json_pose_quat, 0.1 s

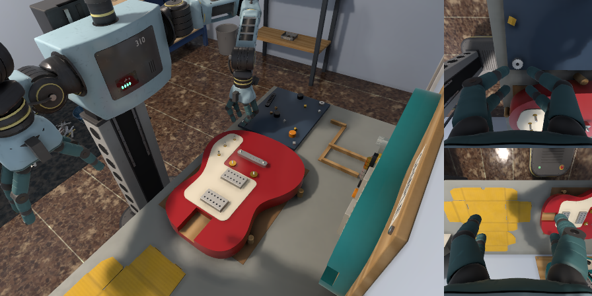R 354 -361 321, 0 0 -100, 0 100 0, 112, tips 19 -66 131, 19 66 131, -19 66 131, -19 -66 131. L 324 223 47, 0 -9 -100, 100 -1 0, 26, tips 18 21 130, 19 -21 131, -19 -21 131, -19 21 131. Base. Camera 776 -415 684, -47 53 -71, 80 60 -7
{"right": {"position": [0.354, -0.361, 0.321], "rotation": [0.001, 0.000, -1.000, -0.001], "gripper": 0.112, "thumb": [0.019, -0.066, 0.131], "index": [0.019, 0.066, 0.131], "middle": [-0.019, 0.066, 0.131], "ring": [-0.019, -0.066, 0.131]}, "left": {"position": [0.324, 0.223, 0.047], "rotation": [0.031, 0.711, 0.702, -0.030], "gripper": 0.026, "thumb": [0.018, 0.021, 0.130], "index": [0.019, -0.021, 0.131], "middle": [-0.019, -0.021, 0.131], "ring": [-0.019, 0.021, 0.131]}, "base": [0.000, 0.000, 0.000]}

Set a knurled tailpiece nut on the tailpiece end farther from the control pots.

{"right": {"position": [0.354, -0.360, 0.321]}, "left": {"position": [0.324, 0.224, 0.033], "index": [0.019, -0.020, 0.131], "ring": [-0.019, 0.021, 0.130]}}
